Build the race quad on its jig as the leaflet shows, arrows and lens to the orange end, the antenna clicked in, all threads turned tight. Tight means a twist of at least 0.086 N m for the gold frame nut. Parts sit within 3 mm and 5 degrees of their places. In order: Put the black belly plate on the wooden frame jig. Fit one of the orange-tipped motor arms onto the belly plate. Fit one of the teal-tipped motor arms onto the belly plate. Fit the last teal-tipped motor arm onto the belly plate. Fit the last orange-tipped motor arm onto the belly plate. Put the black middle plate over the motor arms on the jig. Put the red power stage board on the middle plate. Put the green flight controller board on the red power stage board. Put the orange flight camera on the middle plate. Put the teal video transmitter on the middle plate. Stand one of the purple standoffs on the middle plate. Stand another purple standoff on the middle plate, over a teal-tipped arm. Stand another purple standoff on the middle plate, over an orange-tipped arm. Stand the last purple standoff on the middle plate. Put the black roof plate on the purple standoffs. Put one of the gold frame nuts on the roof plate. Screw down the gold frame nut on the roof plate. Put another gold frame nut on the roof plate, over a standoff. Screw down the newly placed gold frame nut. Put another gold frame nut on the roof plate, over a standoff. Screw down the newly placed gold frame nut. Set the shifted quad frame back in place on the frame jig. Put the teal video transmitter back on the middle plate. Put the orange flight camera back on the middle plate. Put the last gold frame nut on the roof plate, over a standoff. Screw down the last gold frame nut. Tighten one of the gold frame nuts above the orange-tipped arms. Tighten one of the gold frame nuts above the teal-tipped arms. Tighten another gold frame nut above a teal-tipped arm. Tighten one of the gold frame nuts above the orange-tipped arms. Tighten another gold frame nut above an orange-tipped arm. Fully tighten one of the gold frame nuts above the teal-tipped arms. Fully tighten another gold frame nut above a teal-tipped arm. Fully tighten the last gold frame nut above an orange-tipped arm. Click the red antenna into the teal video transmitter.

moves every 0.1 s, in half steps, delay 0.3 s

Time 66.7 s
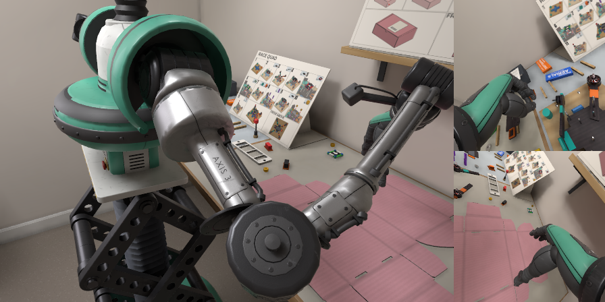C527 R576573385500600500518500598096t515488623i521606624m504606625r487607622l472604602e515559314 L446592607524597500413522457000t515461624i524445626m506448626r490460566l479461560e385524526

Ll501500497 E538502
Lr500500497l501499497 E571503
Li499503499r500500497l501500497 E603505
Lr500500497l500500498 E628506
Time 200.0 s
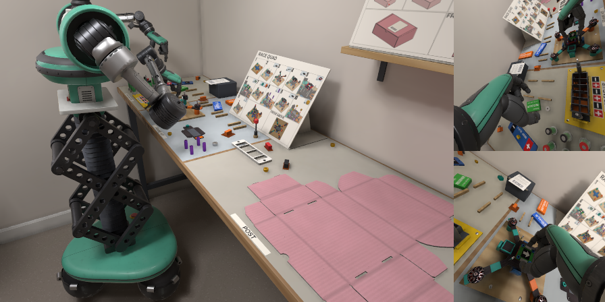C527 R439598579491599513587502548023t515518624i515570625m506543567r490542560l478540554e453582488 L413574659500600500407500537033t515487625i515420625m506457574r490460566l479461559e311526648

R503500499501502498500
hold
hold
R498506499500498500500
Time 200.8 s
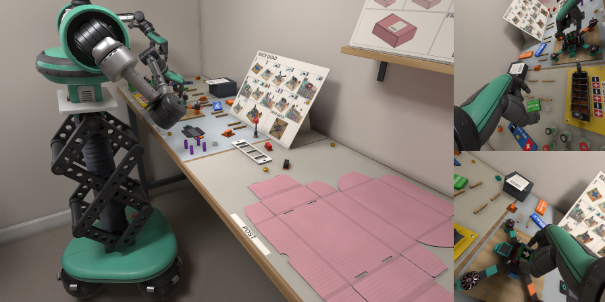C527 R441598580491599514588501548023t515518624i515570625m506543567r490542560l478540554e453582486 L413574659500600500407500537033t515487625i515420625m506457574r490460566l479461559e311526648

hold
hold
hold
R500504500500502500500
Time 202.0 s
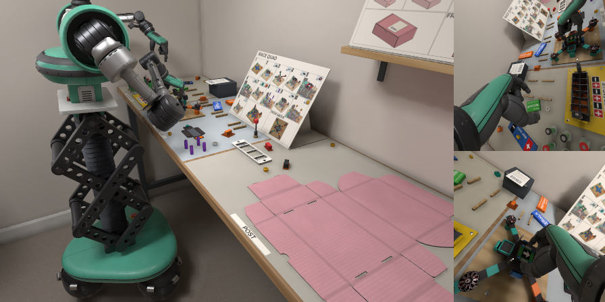C527 R441603580492599514589501546023t514518624i515570625m506543567r490542560l478540554e452583485 L413574659500600500407500537033t515487625i515420625m506457574r490460566l479461559e311526648

Rt500501500i500499500l501500500 L504502509500494500500t500491500i499508500
Rt500499500i500501500l499500500 L510506519500486500500t500498500i500502500
Rt500498500 L521512536500476500500t501493499i501506499m500500498r500500499l500500499
R500498500t500498500i500502500 L534518555500464500500t500497500i500505500m500499500r500500501l500500501
R500490500t500497500i500502500 L543524573500452500500t500496500m500500501l500500501
R500478500t500496500i500507500m500500501r500500501l501500501 L549526586500444500500t500499500i500501500m500500501r500500501
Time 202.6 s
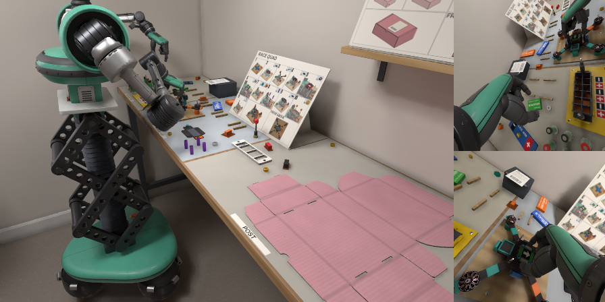C527 R441603580492599514589501546025t514517624i515571626m506543567r490542560l478540555e452583485 L414574661500600500406500533025t515481625i515425625m506457574r490460566l479461559e312526649

R499458502t501498500i500507500m500500504r500499503l501499502 L552528589500440500500t500495499i500504499m500500499r500500499l500500499
R503442499t501500500m500500505r500498503l501499503 L554530590502440501500t500498500i500502500m500499500r500500499
R526434489498494499500m500500504r500499503e525476509 L553530592503440499500t500498500i500502500m499500500
R554434475495486497500m500500503r500500502l501500502e535464482 L553530592503438499500t500494499i501506499m500500498r500500498l501499498
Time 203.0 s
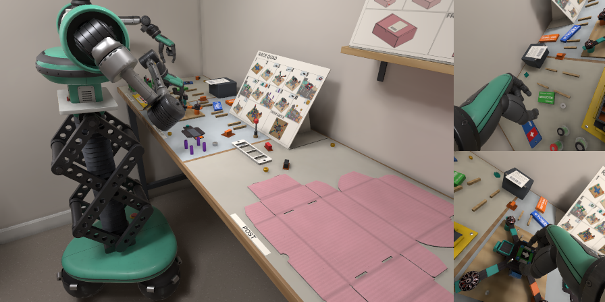C527 R441601579492599514589501546030t514514624i515574626m506543568r490542561l478540555e452583486 L422579675500600499400500501020t515478625i515429625m506457574r490460567l478461560e319527653

R583454460493480496500r500500502l501500502e534458446 L554530590502438501500t499500500i499500500m500500501r500500501l501500501
R601474452493476496500e527458417 L554528590502438501500t500502500i500498500r500500501
R609484450494476494500l500500501e520454408 L554528590503438499500i499497501
R608484447494474494500 L553530592503440499500
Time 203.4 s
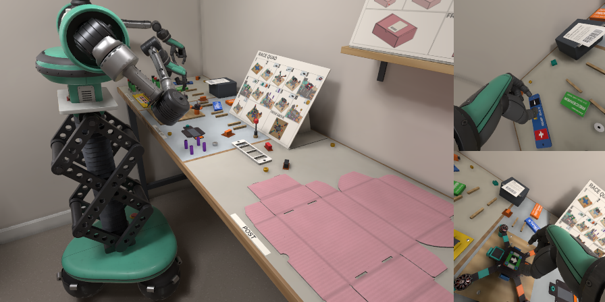C527 R447587577492599512586501550032t515514624i515579626m506543573r490540564l478539558e457578487 L433586695500600499409499458014t515474624i516433625m506456573r490460565l478461559e332529658

R603484439494474494500 L553532592503440499500e617512497
R597484429497472494500 L549536586502442501500e631514484
R584484416498470495500 L537544563502458501500
R573482403498468495500 L522554535503474499500
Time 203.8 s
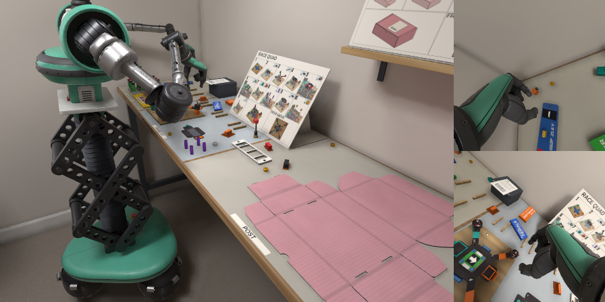C527 R469583566494600505576501565032t515514624i515579626m506543574r490540566l479539559e461568469 L444592714500600499436499423017t515475624i515431626m506456575r490460566l479461560e352532661

R555482393497468496500 L508546515503488499500
R544480389497470496500 L502530505
R531482392499470497500 L499516502
R522484396499470497500
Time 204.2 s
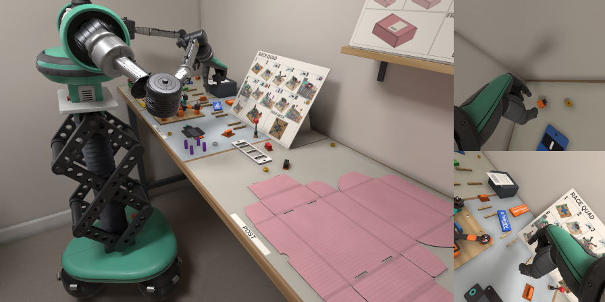C527 R488580549498600501560500580032t515514624i515579626m506543574r490540566l478539560e457556449 L452602728500600499463499407017t515475624i515431626m506456575r490460566l479461560e375536657

R515484397498472499500e440326456
R512484393500474500500e435364474
R510484401501480498500e441418484
R503488418500482500500e457456491
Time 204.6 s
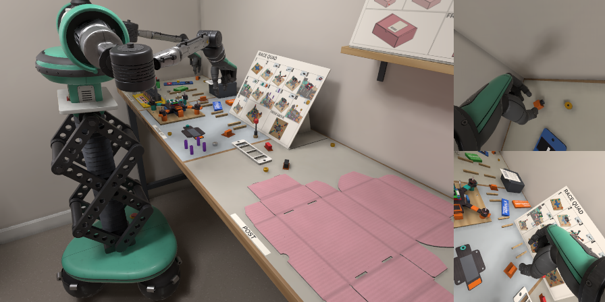C527 R495577526500600500540500592032t515514624i515579626m506543574r490540566l478539560e446529430 L452606729500600500464500407017t515475624i515431626m506456575r490460566l479461560e377539655

R499494443499486502500e474482493
R501496464499490502500
R501498482
hold
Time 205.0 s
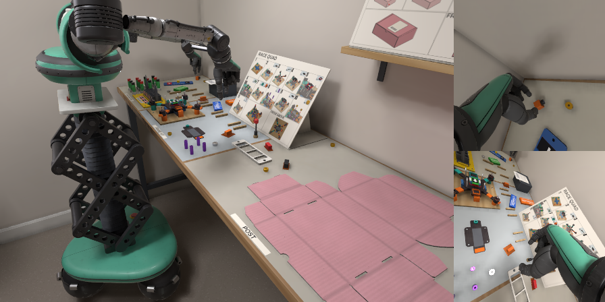C527 R497574506501600500525500597032t515514624i515579626m506543574r490540566l478539560e434508426 L452606729500600500465500407017t515475624i515431626m506456575r490460566l479461560e377539656

R497500501500500500500
hold
hold
hold
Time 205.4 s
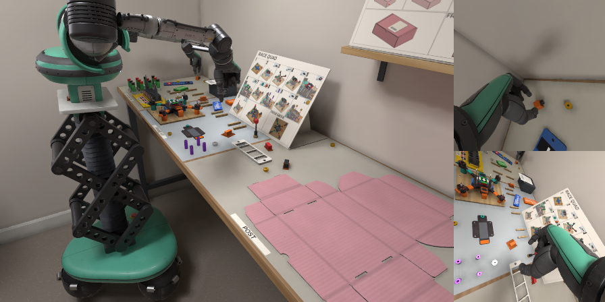C527 R498573500500600500521500598032t515514624i515579626m506543574r490540566l478539560e432507425 L452606729500600500464500407017t515475624i515431626m506456575r490460566l479461560e377539656

hold
hold
L501498498
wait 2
L497510501
L496520500
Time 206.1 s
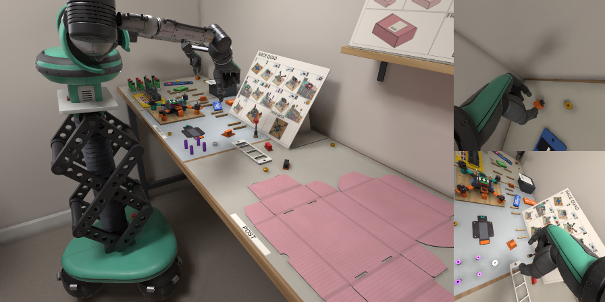C527 R497573501500600500521500598032t515514624i515579626m506543574r490540566l478539560e432507425 L452606729500600500464500407017t515475624i515431626m506456575r490460566l479461560e377539656

L498528499500502500500
L498530499
L498528499
L500522500
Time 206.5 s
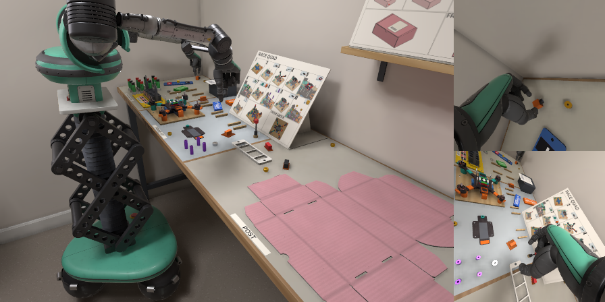C527 R497573501500600500521500598032t515514624i515579626m506543574r490540566l478539560e432507425 L452608728500600500464500407017t515475624i515431626m506456575r490460566l479461560e377539655

L501512498
hold
hold
hold
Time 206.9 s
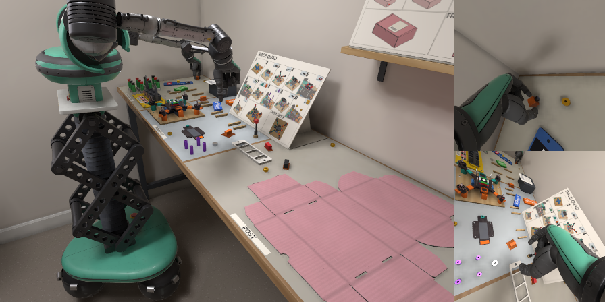C527 R497573501500600500521500598032t515514624i515579626m506543574r490540566l478539560e432507425 L452614728500600500464500407017t515475624i515431626m506456575r490460566l479461560e379542654

Lt500496501i500506500
hold
Lt500495500i501507500
Lt500494500i501507500
Lt500494500i501507500
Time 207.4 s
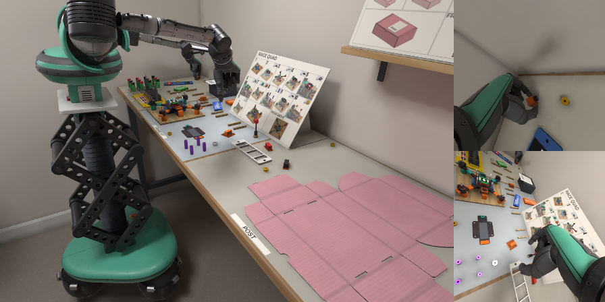C527 R497573501500600500521500598032t515514624i515579626m506543574r490540566l478539560e432507425 L452615728500600500464500407016t515475624i515432626m506456575r490460566l479461560e379543654

Lt500498499i500503499
Lt500494498i501507498m500500498r500500499l500500499
Lt500491497i501510496m500500497r500500497l500500497
Lt501490497m500500497l501500497
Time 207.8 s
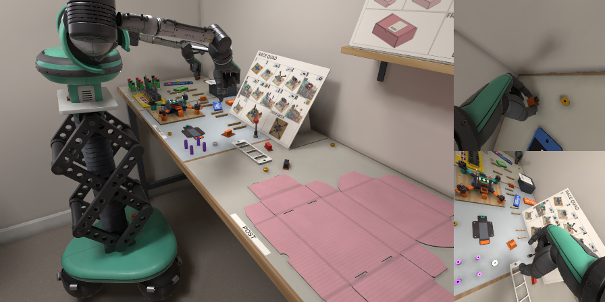C527 R497573501500600500521500598032t515514624i515579626m506543574r490540566l478539560e432507425 L452614728500600500464500407007t515470625i516439627m506456575r490460566l479461560e379543654

Lt501489497i502510497m500500497r500500497
Lt501490497m500500497r500500497l501499497
Lm500500497
Lt501490498i501510497m500500497r500500497l500500498
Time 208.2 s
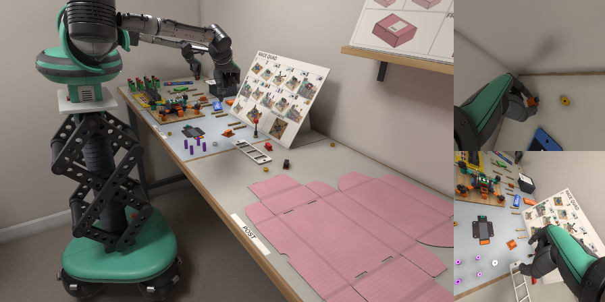C527 R497573501500600500521500598032t515514624i515579626m506543574r490540566l478539560e432507425 L452615728500600500464500407007t515470624i516440625m506456572r490460564l479461557e379543654

L500494500m500500497r500500497l500500498
L500484500
L498468495m500500497r500499497l500499498
L499450481500502500500
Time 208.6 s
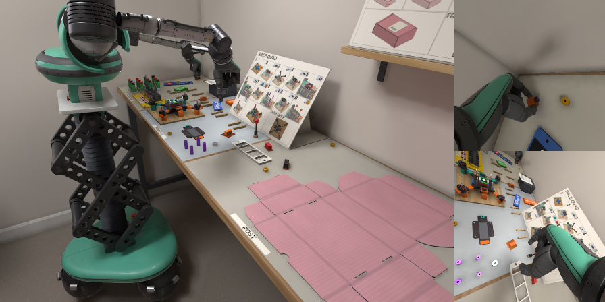C527 R497573501500600500521500598032t515514624i515579626m506543574r490540566l478539560e432507425 L452614728500600500464500407007t515469624i516440626m506456568r490460560l479461554e379543654

L498448453500506500500e442464523
L497462417500510500500m500499498r500499499l500499499
L494478388500514500500
L497482376500514500500
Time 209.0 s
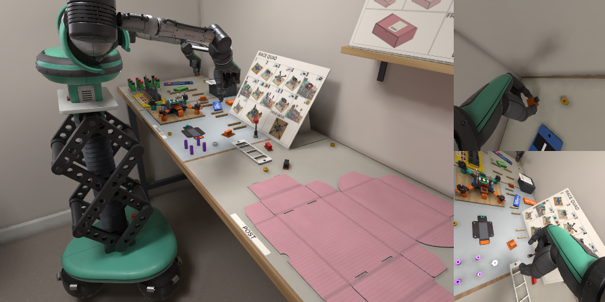C527 R497573501500600500521500598032t515514624i515579626m506543574r490540566l478539560e432507425 L452607725500600500463500407007t515469625i516440626m506456565r490459557l479460552e375539656

L496482373499514502500m500500499r499499499
L496482373499514502500
L496484373497516501500e476486503
L497486371497516501500
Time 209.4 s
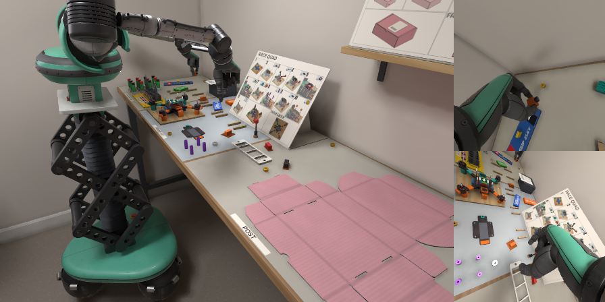C527 R497573501500600500521500598032t515514624i515579626m506543574r490540566l478539560e432507425 L451602702500600501454501411007t515469625i516440626m506455563r490458556l478459551e360534660

L497484371499516502500
L497484374499514502500
L498484372497514501500
L497486371497516501500
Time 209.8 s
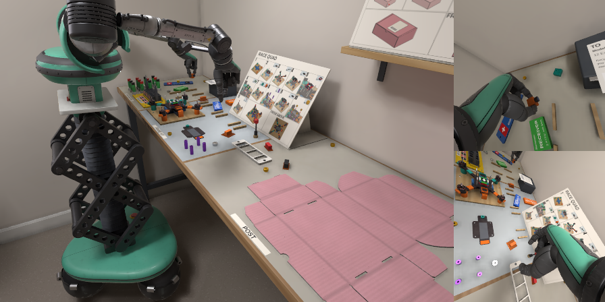C527 R497573501500600500521500598032t515514624i515579626m506543574r490540566l478539560e432507425 L451598674500600501445501417007t515469625i516440626m506455563r490458556l478459551e353532661

L496484373499516502500e530498498
L497484374499514502500e545496497
L498484372500514500500e556500494
L496486373499516502500e562506490
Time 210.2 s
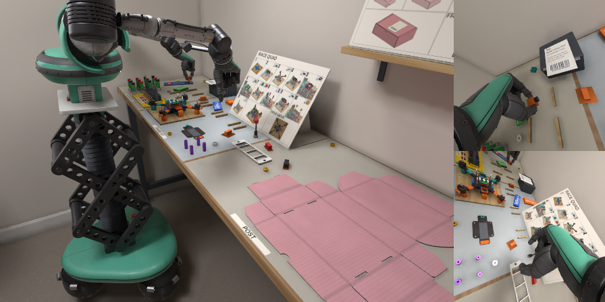C527 R497573501500600500521500598032t515514624i515579626m506543574r490540566l478539560e432507425 L450595647500600500436501423007t515469625i516440626m506455563r490458556l478459551e355533661

L497484374499516502500e571504486
L497484374499514502500e582506478
L497482374500514500500e589504470
L496484373500514500500e593504462
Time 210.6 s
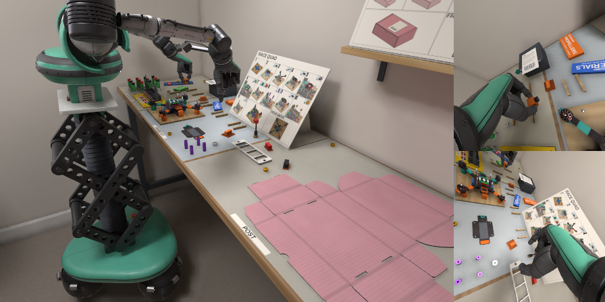C527 R497573501500600500521500598032t515514624i515579626m506543574r490540566l478539560e432507425 L450591620500600501428500431007t515469625i516440626m506455563r490458556l478459551e366533660

L496484377500514500500e595506451
L496484380499514502500e592506443
L496490393499512502500e580508441
L499500413498510499500e562508447
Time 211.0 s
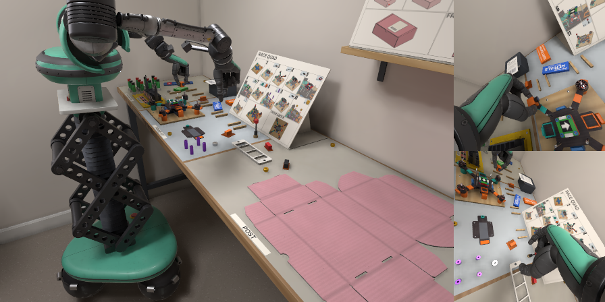C527 R497573501500600500521500598032t515514624i515579626m506543574r490540566l478539560e432507425 L449588593500600501421501438007t515469625i516440626m506455563r490458556l478459551e385534653

L498518440498508499500
L498538470
L501548489
L499552497
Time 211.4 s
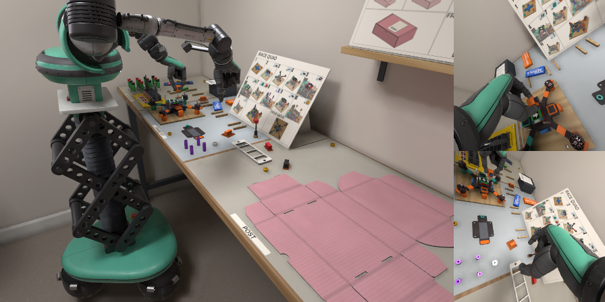C527 R497574501500600500521500598032t515514624i515579626m506543574r490540566l478539560e432507425 L449587571500600500416500445007t515469625i516440626m506455563r490458556l478459551e402535641

L500546500
L499536502
L500522500
hold
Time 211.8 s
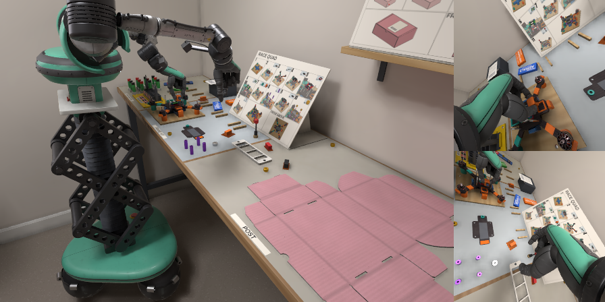C527 R497573501500600500521500598032t515514624i515579626m506543574r490540566l478539560e432507425 L448597569500600500416500446007t515469625i516440626m506455563r490458556l478459551e405540637

hold
Lt502490497r500499500
hold
L498500499500502500500
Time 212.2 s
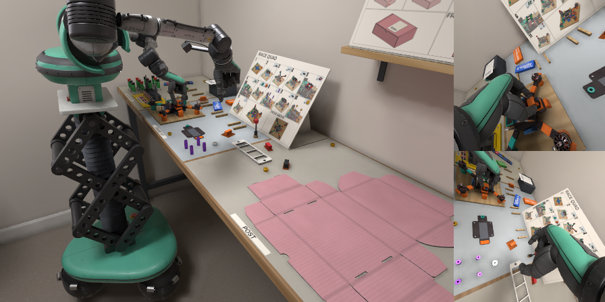C527 R497573501500600500521500598032t515514624i515579626m506543574r490540566l478539560e432507425 L449601569500600500416500446007t515469625i516440626m506455563r490458556l478459551e404543637

L497500496500504500500
L497502496500504500500
L497504496
L498506499497502501500
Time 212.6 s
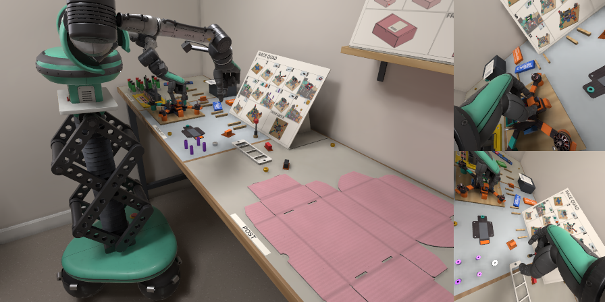C527 R497573501500600500521500598032t515514624i515579626m506543574r490540566l478539560e432507425 L448601569500600500415500447007t516469624i516440626m506455563r490457556l478459551e404543637

hold
L500500500500500500500
hold
hold
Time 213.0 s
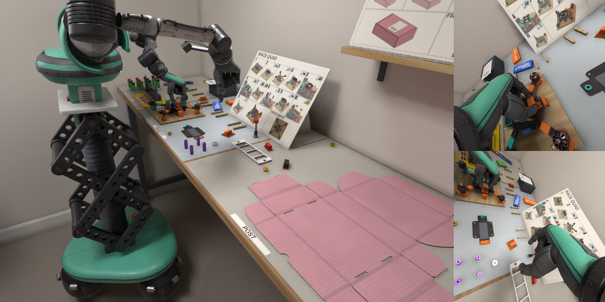C527 R497573501500600500521500598032t515514624i515579626m506543574r490540566l478539560e432507425 L448602568500600499414499449007t516469624i516440626m506455563r490457556l478459551e404543637

L500502500500504500500
L499506502500506500500e497492505
L499510502
L500510500500502500500
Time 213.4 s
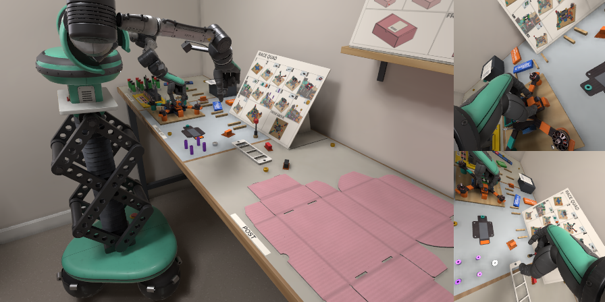C527 R497573501500600500521500598032t515514624i515579626m506543574r490540566l478539560e432507425 L448602568500600499414500449007t516469624i516440626m506455563r490457556l478459551e404543637

L500508500
hold
hold
hold
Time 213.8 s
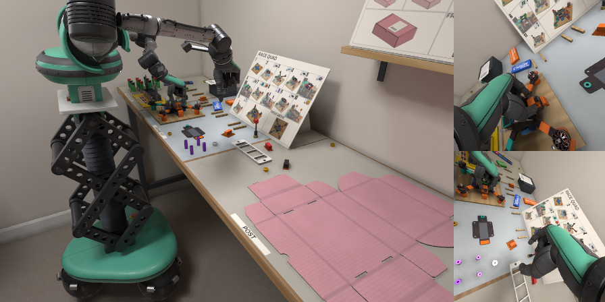C527 R497573501500600500521500598032t515514624i515579626m506543574r490540566l478539560e432507425 L448604568500600500413500451007t516469624i516440626m506455563r490457556l478459551e404543638

L500496500
L500492500
hold
hold
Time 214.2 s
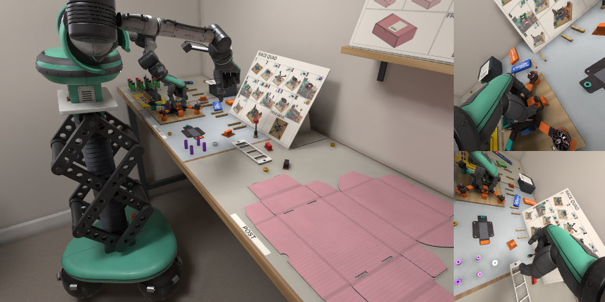C527 R497573501500600500521500598032t515514624i515579626m506543574r490540566l478539560e432507425 L448604568500600500413500451007t516469624i516440626m506455563r490457556l478459551e403543638

hold
L498500499496502498500
L498500499495504497500
L498502499
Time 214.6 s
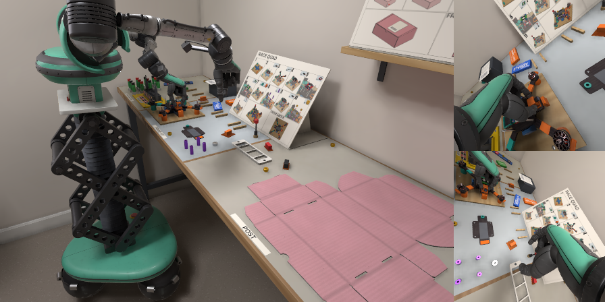C527 R497573501500600500521500598032t515514624i515579626m506543574r490540566l478539560e432507425 L448603568500600500413500451007t516469624i516440626m506455563r490457556l478459551e403542638

L500506500
hold
hold
hold
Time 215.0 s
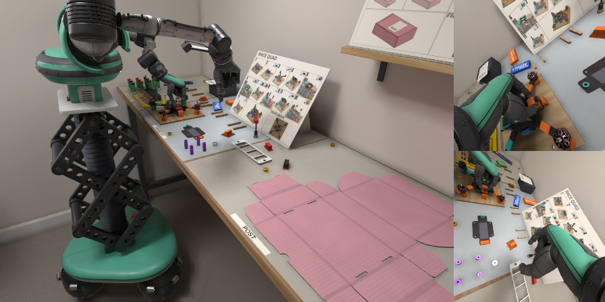C527 R497573501500600500521500598032t515514624i515579626m506543574r490540566l478539560e432507425 L448604568501600497412499453007t516469624i516440626m506455563r490457556l478459551e402543639

L497500501497502496500
L497500501496504495500
hold
L500500500498500499500
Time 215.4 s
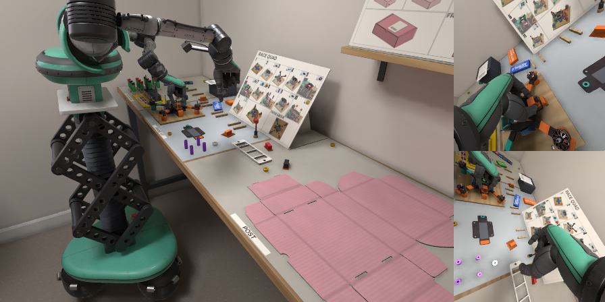C527 R497573501500600500521500598032t515514624i515579626m506543574r490540566l478539560e432507425 L448604568501600497412500453007t516469624i516440626m506455563r490457556l478459551e402543639

hold
hold
Lt500493498i501507498
Lt500498499i500503499
